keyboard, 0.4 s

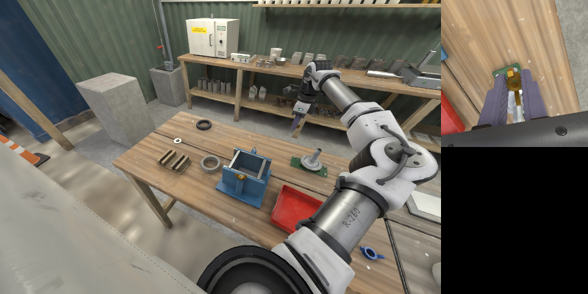R 330 384 537, 0 100 1, 58 -1 81, 16. Base. Camera 561, 0 69 72, 100 0 0

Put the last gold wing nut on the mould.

> a80 f4 s49 x16
